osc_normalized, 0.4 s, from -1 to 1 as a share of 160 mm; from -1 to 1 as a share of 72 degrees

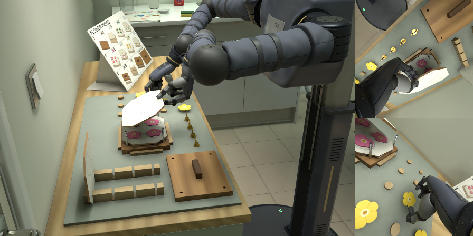R 451 -260 40, 0 0 -100, 100 5 0, 34, tips 15 13 110, 15 81 111, 6 43 74, -10 40 66, -21 39 59. L 477 3 148, 93 1 -37, 37 1 93, 0, tips 15 -39 124, 24 -54 126, 6 -55 125, -10 -43 56, -22 -42 51. Base. Camera 593 1087 635, -13 -88 -46, -99 17 -3

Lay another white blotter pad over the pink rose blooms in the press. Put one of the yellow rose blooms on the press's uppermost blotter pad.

[0.000, 0.000, 0.000, 0.000, 0.000, 0.000, 0.30, 0.000, 0.000, 0.000, 0.000, 0.000, 0.000, 0.000, 0.000, 0.000, 0.000, 0.000, 0.000, 0.000, 0.000, 0.000, 0.044, -0.058, -0.231, 0.000, 0.000, 0.000, 1.00, 0.000, 0.000, 0.000, 0.000, 0.000, 0.000, 0.000, 0.000, 0.000, 0.000, 0.000, 0.000, 0.000, 0.000, 0.000, 0.000, 0.000, 0.000]
